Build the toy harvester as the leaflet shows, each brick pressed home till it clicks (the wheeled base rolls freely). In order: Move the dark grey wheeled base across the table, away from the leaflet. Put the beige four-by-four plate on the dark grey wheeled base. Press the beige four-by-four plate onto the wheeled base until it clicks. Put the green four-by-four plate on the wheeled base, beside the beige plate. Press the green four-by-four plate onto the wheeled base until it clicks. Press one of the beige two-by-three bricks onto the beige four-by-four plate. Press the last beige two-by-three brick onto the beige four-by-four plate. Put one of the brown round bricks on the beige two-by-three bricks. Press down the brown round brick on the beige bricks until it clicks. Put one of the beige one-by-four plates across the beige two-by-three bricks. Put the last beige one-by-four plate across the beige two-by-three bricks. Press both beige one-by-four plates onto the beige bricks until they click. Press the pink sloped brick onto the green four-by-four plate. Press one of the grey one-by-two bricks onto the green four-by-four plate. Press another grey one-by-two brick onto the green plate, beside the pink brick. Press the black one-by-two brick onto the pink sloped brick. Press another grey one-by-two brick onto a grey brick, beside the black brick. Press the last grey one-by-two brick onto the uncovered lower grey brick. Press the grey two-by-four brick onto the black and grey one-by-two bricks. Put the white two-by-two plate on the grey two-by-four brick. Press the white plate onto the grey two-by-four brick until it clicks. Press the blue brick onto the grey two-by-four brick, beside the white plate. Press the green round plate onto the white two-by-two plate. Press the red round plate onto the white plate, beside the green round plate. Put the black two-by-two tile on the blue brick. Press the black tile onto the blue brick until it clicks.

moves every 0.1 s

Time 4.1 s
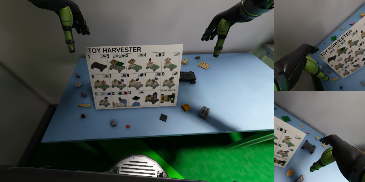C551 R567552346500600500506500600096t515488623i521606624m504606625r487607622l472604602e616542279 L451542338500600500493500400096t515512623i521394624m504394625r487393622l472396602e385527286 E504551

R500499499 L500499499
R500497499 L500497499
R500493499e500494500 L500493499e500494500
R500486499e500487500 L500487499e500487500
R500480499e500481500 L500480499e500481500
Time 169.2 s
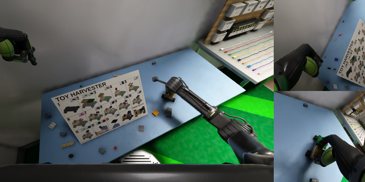C554 R550650356499600500545501589043t515517624i524575625m506575625r490543556l478541551e592606276 L409560324500600500483500401000t521457581i518456623m506457575r490460566l478461560e365550247 E500554

hold
hold
hold
hold
hold
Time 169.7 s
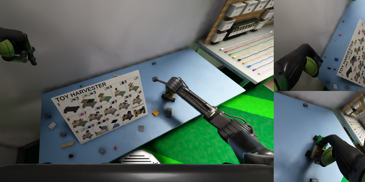C554 R550650356499600500545501589043t515517624i524575625m506575625r490543556l478541551e592606276 L409560324500600500483500401000t521457581i518456623m506457575r490460566l478461560e365550247 E500554

R501499499
hold
R501497499
R501496499
R501495499
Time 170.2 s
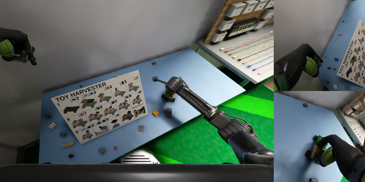C554 R550649356499600500545501589043t515517624i524575625m506575625r490543556l478541551e592606276 L409560324500600500483500401000t521457581i518456623m506457575r490460566l478461560e365550247 E500554

hold
hold
R501498499
hold
hold
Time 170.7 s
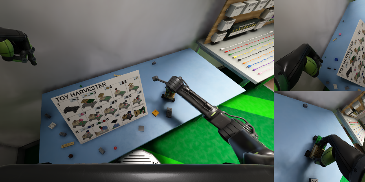C554 R551648356499600500545501589043t515517624i524575625m506575625r490543556l478541551e592606276 L409560324500600500483500401000t521457581i518456623m506457575r490460566l478461560e365550247 E500554

hold
R500499499
R499500500
R498500500
hold
R501500498
R502500498
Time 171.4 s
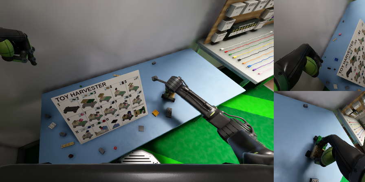C554 R550649356499600500545501589043t515517624i524575625m506575625r490543556l478541551e591606276 L409560324500600500483500401000t521457581i518456623m506457575r490460566l478461560e365550247 E500554

hold
R502500499
R502502499
R501504499
R500504499
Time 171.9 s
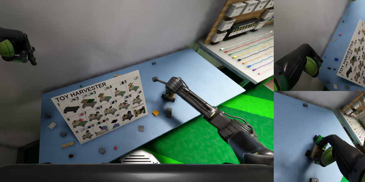C554 R550650356499600500545501589043t515517624i524575625m506575625r490543556l478541551e592607276 L409560324500600500483500401000t521457581i518456623m506457575r490460566l478461560e365550247 E500554

R500504499
R501506499
R501499499
hold
hold
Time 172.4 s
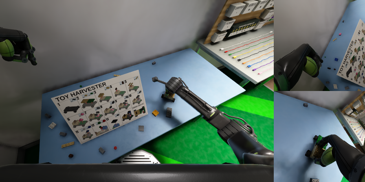C554 R550650356499600500545501589043t515517624i524575625m506575625r490543556l478541551e591607276 L409561324500600500483500401000t521457581i518456623m506457575r490460566l478461560e365550247 E500554

hold
hold
hold
hold
hold
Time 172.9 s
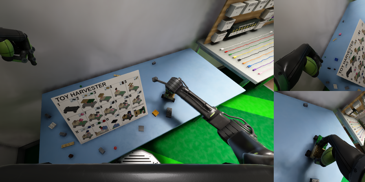C554 R550650356499600500545501589043t515517624i524575625m506575625r490543556l478541551e591607276 L409560324500600500483500401000t521457581i518456623m506457575r490460566l478461560e365550247 E500554

R501500499t501521495i499489498m500490497
R500502499t503535490i498482496m500483495r500500501l500500501
R500505499t504545483i498477494m500478492
R500508498i498476493
R500510498t505546482i498476493m499477492r500501499
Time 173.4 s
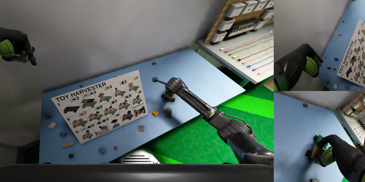C554 R550650357499600501545500589041t514518624i524574625m507575625r490543557l478541552e591607276 L409560324500600500483500401000t521457581i518456623m506457575r490460566l478461560e365550247 E500554

R500512498l501500499
R500512498
R500512497
R500513497
R500514497
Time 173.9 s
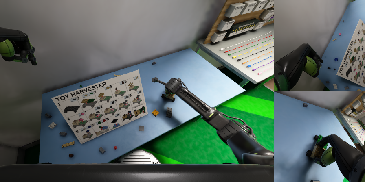C554 R551651357499600501545499589041t514519624i524574625m506575625r490543556l479541551e591607276 L409560324500600500483500401000t521457581i518456623m506457575r490460566l478461560e365550248 E500554

hold
hold
hold
Lt500499502i499496502
R499514496 Lt500500514i498481505
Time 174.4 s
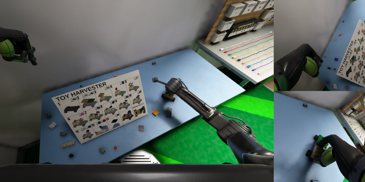C554 R551651358499600501545499589041t514519624i524574625m506575625r490543556l479541551e591607277 L409560324500600500483500401000t521457581i518456623m506457575r490460566l478461560e365550248 E500554

Lt498516537i497461506
Lt495544541i497450501
Lt495554527i499454496l501500500
Lt497539509
Lt499520498
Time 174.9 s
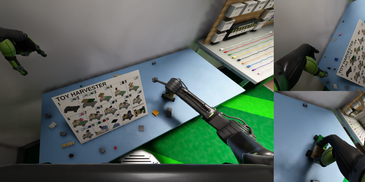C554 R551651358499600501546499589041t514519624i524574625m506575625r490543556l479541551e591607277 L409560324500600500483500401063t515506625i515400626m506457575r490460566l479461560e365550248 E500554

hold
hold
hold
hold
hold
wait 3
